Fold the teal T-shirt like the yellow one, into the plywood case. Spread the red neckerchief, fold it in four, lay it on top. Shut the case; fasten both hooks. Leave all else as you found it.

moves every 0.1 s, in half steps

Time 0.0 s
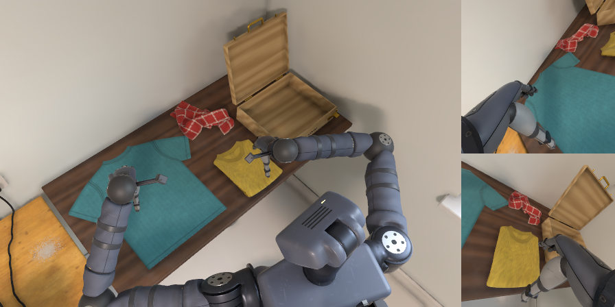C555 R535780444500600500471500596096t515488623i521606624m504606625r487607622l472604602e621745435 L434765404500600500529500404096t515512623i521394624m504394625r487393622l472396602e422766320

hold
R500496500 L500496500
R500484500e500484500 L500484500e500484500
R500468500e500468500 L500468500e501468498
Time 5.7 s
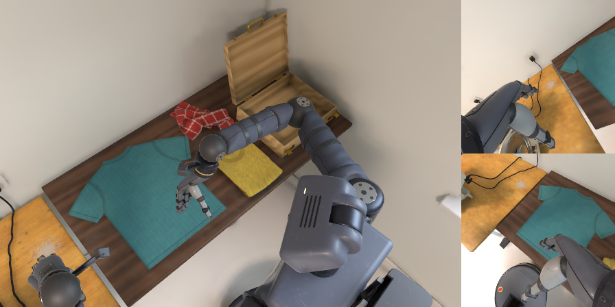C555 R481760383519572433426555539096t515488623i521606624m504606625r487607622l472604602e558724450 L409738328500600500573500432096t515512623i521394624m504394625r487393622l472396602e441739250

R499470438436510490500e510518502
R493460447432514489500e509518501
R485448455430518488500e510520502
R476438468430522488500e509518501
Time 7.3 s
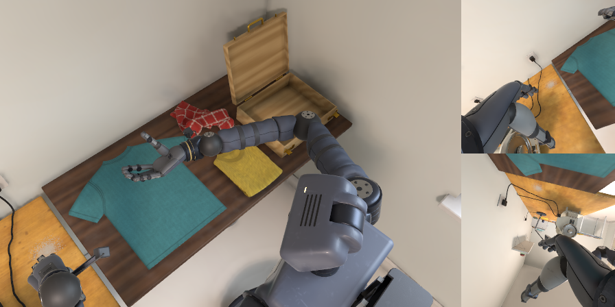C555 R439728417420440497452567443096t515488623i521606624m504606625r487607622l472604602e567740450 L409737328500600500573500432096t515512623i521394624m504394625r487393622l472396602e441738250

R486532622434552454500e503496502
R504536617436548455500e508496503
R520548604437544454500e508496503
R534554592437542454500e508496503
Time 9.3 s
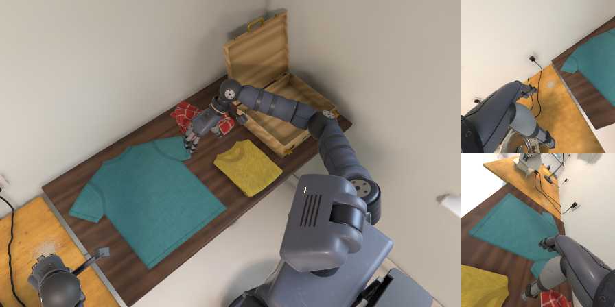C555 R486778460499600501414500448096t515488623i521606624m504606625r487607622l472604602e580742452 L409737328500600500573500432096t515512623i521394624m504394625r487393622l472396602e441738250

hold
hold
L514504512500506500500t500496501i500504501m500504500r500504500l500503502
L527508524500514500500t500489501i500512501m500512500r500512500l500509505
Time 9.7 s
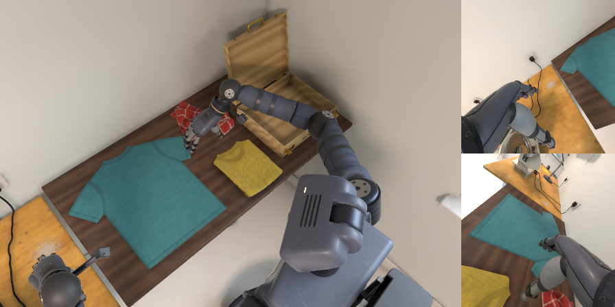C555 R487778460500600500414500449096t515488623i521606624m504606625r487607622l472604602e580741452 L410738329500600500572500431096t515511623i521395625m504394625r487394622l472396603e441739250

R500500500 L535512530500518500500i500513501m500512500r500512500
L539512532500518500500t500487500i500512500m500512500r500512500l501509504
L544514535500520500500t500488500i500511500m500512500r500512500l501510503
L544514538500522500500t500487500i500511500m500512500r500512500l501510502
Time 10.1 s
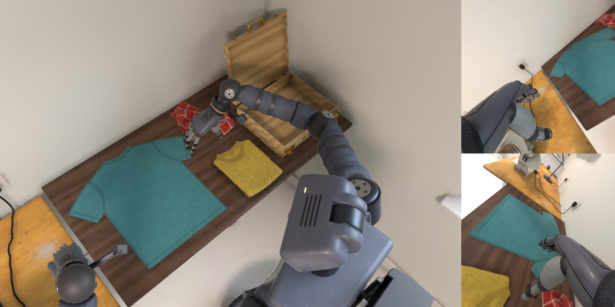C555 R487778460500600500414500449096t515488623i521606624m504606625r487607622l472604602e580741452 L419741336500600500561500421070t515496624i521412626m504410625r488410622l473408608e439742254

L547516540500524500500t500486500i500511500m500512500r500512500l500512501
L551518543501524498500t500488500i500511500m500512500r500512500l500512500
L554520545501526498500t500498500i500501500m500501500r500506500l500506500
L557520547500528500500t501486498i500508499m500504499r500506500l500505500
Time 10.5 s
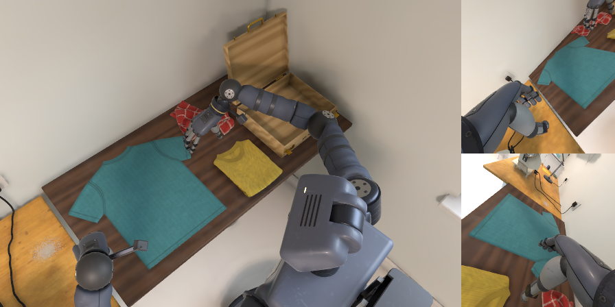C555 R487778460500600500414500449096t515488623i521606624m504606625r487607622l472604602e580741452 L430745346500600500545500411043t515482624i521424626m504424625r488424622l473423609e438746261

L559520548500528500500t500498500i500504500m500504500
L560522547500528500500t500497500m500505500
L560524547501530498500t500498500i500502500m500501500
L562524548501530498500t501483496i500509498m500503499
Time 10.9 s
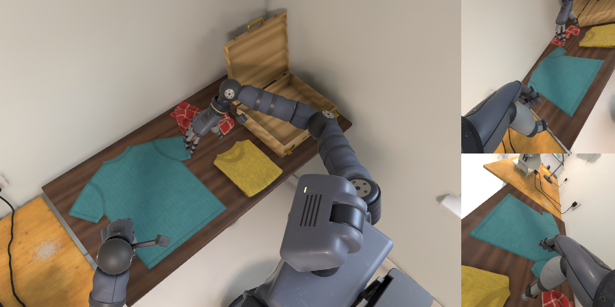C555 R487778460500600500414500449096t515488623i521606624m504606625r487607622l472604602e580741452 L443750356500600500524500403035t515478624i521428626m504427625r488427622l473425609e436751272

L563524549500530500500t500501500i500499500m500501500
L563524549502532501500i500497500
L566526548500532500500
L568526545500530500500
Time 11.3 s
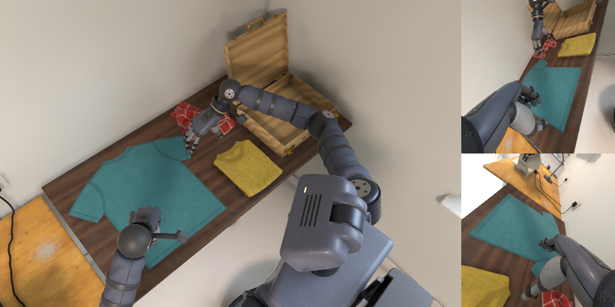C555 R487778460500600500414500449096t515488623i521606624m504606625r487607622l472604602e580741452 L457755367500600499501499400034t515477624i521428625m504428625r488427622l473425609e436756284

L569526541501530498500
L570526539501530498500
L571526535500530500500
L572526533500530500500e519526553
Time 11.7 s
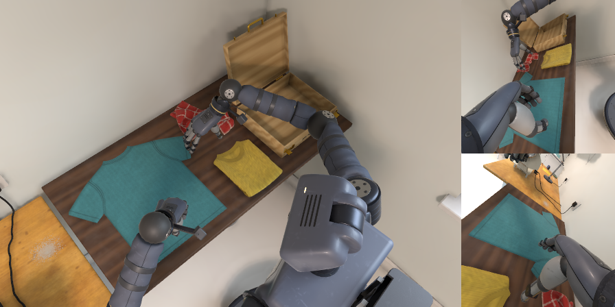C555 R487778460500600500414500449096t515488623i521606624m504606625r487607622l472604602e580741452 L473761376500600499477499403036t515478624i521428625m504428625r488427622l473425609e439760296

L572526530501530498500
L571528527501528498500
L571526525500528500500
L570524522502528501500
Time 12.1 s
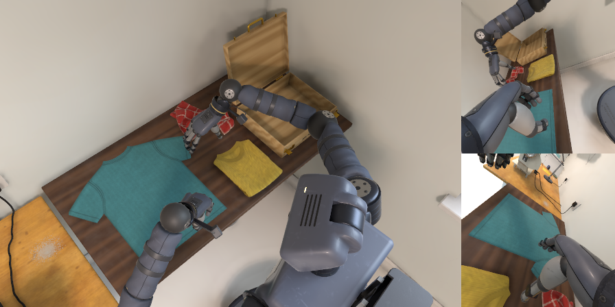C555 R487778460500600500414500449096t515488623i521606624m504606625r487607622l472604602e580741452 L489767383500600499456499410036t515478624i521428625m504428625r488427622l473425609e443765307

L568524521503526500500
L565524518501524498500
L562522516500522500500
L557520516500520500500
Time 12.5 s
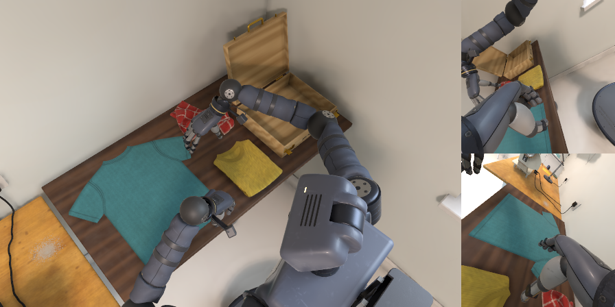C555 R487778460500600500414500449096t515488623i521606624m504606625r487607622l472604602e580741452 L503772387500600500440500420036t515478624i521428625m504428625r488427622l473425609e449768316

L553520515500520500500
L550518513501518498500
L545516509501516498500
L537514506500514500500
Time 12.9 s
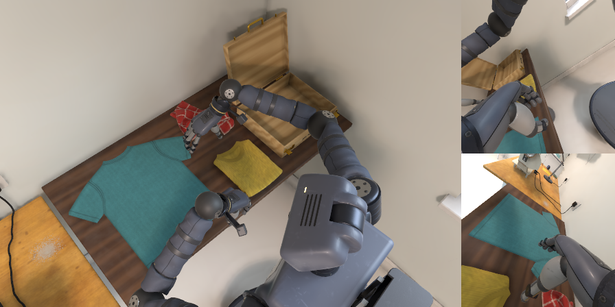C555 R487778460500600500414500449096t515488623i521606624m504606625r487607622l472604602e580741452 L514777390500600500429500429036t515478624i521428625m504428625r488427622l473425609e453770322

L522508503500508500500
L506502502
hold
hold
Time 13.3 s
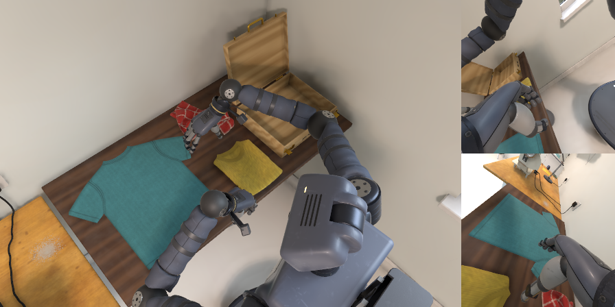C555 R487778460500600500414500449096t515488623i521606624m504606625r487607622l472604602e580741452 L517778391500600500427500432036t515478624i521428625m504428625r488427622l473425609e455771324

B501500500
B509500500
B523500500
B538500500
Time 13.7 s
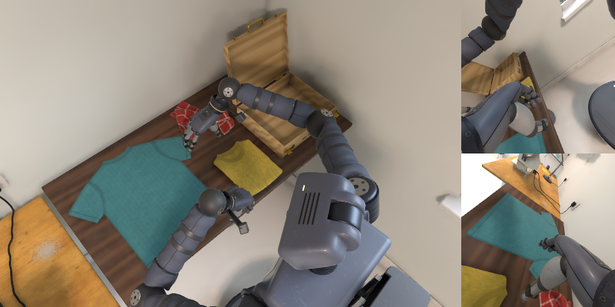C555 R484777462499600500414500449096t515488623i521606624m504606625r487607622l472604602e577741455 L515777393500600501427500432036t515478624i521428625m504428625r488427622l473425609e451771327

B549500500
B553500500
B551500499
B544500499
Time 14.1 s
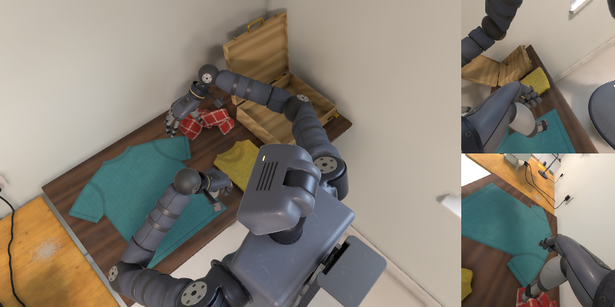C555 R467778479500600500414500449096t515488623i521606624m504606625r487607622l472604602e560741471 L497778409500600500427500432036t515478624i521428625m504428625r488427622l473425609e435771342

B532500500
B516500500
hold
hold
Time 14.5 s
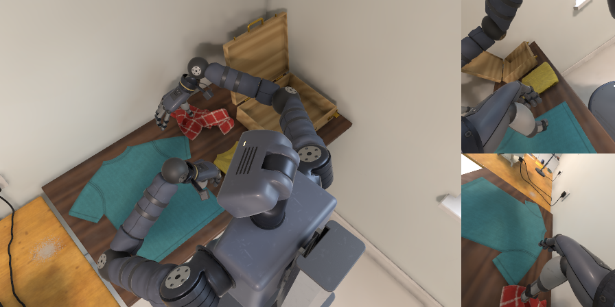C555 R460778485500600500414500449096t515488623i521606624m504606625r487607622l472604602e554741477 L491778415500600500427500432036t515478624i521428625m504428625r488427622l473425609e429771348

hold
hold
hold
hold
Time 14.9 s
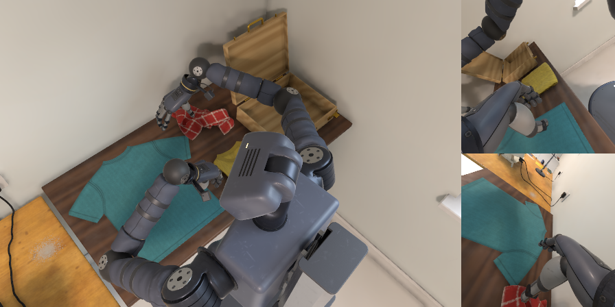C555 R461778484500600500414500449096t515488623i521606624m504606625r487607622l472604602e554741476 L491778415500600500427500432036t515478624i521428625m504428625r488427622l473425609e429771348

hold
hold
hold
R498508499500498500500t500501501i500499501m500498500r500498500l500499501 L503506500
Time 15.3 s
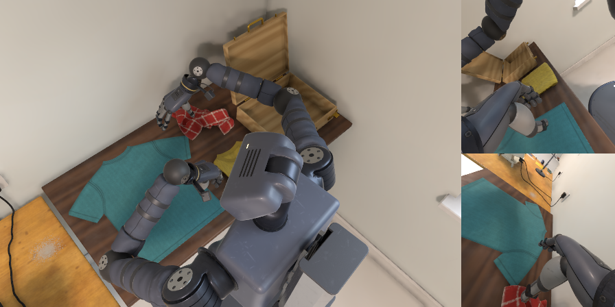C555 R461778484500600500414500449096t515488623i521606624m504606625r487607622l472604602e554741476 L491778415500600500427500432036t515478624i521428625m504428625r488427622l473425609e429771348

R498514496t500510501i500490501m500490500r500490500l500493504 L506512499
R499516494500496500500t500511501i500487501m500488500r500488500l500492504 L508518499500502500500
R498518496500496500500t500515501i500487500m500488500r500488500l501492504 L509520497
R498522496500496500500t500513500i500488500m500488500r500488500l501491504 L508522499
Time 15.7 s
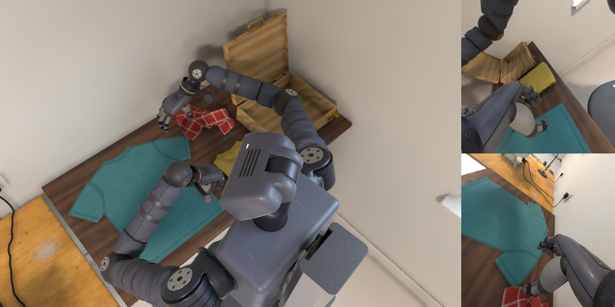C555 R460781483500600500415500447079t515500624i521592625m504595625r488595622l472596606e553743476 L493781414500600500426500432036t515478624i521428625m504428625r488427622l473425609e430773347

R498526496500496500500t500513500i500488500m500488500r500488500l500492503 L508522499
R499526494500496500500t500512500i500487500m500488500r500488500l500490502 L509526497500502500500
R499526494500496500500t500510500i500494500m500488500r500489500l500487501 L511526498
R498528496500496500500t500509500i500496500m500498500r500494500l500492500 L510526500
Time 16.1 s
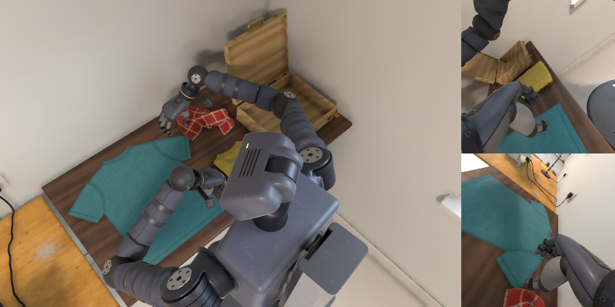C555 R460787482500600500417500444049t515515624i521578625m504580625r488580622l473583610e553746475 L495787414500600500426500433036t515478624i521428625m504428625r488427622l473425609e431775345

R498528496500496500500t499500500i500497500m500498500l500500499 L508528499
R498528496500496500500t500503500m500498500r500498500l500498500 L507530497500502500500
R500530497500496500500t501517496i500489498m500492498l500498500 L507530497
R500530497t501505500i500497500m500499500r500499500 L507530497
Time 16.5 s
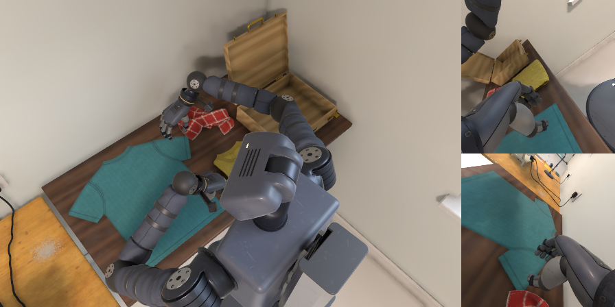C555 R460794482500600500419500442038t515522624i521574625m504576625r488576622l472579609e552748474 L497793414500600500425500434036t515478624i521428625m504428625r488427622l473425609e433778343

R498528499t500497500i500502500m500500501 L503530500
R500528497500498500500m500502501 L503528500
R501528498 L504528498
R500526500 L501526498
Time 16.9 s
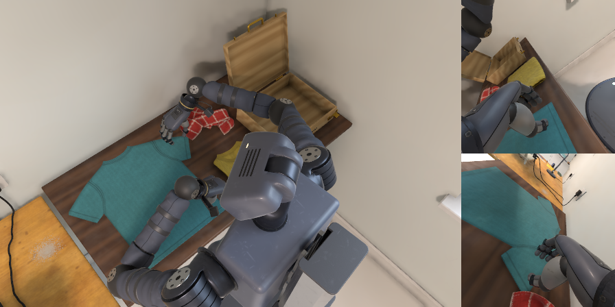C555 R460800481500600499420500441041t515519624i521575625m504576625r488576622l472578609e551751473 L498800413500600500425500434036t515478624i521428625m504428625r488427622l473425609e434780340

R502524501 L501524498
R502522501 L501524498
R500520500 L501522498
R500518500 L500518500
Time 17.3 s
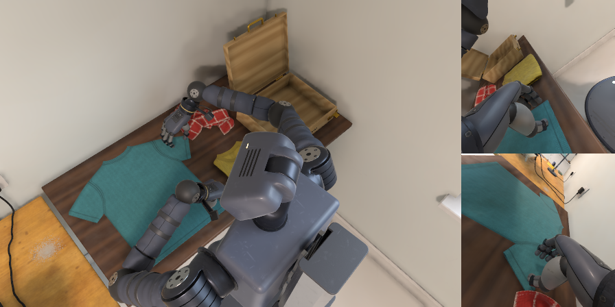C555 R460805481500600499420500441042t515519624i521575625m504576625r488576622l472578609e551753472 L498805413500600500425500434036t515478624i521428625m504428625r488427622l473425609e435782338

R500516500 L500514500
R500508500 L500508500
hold
hold
hold
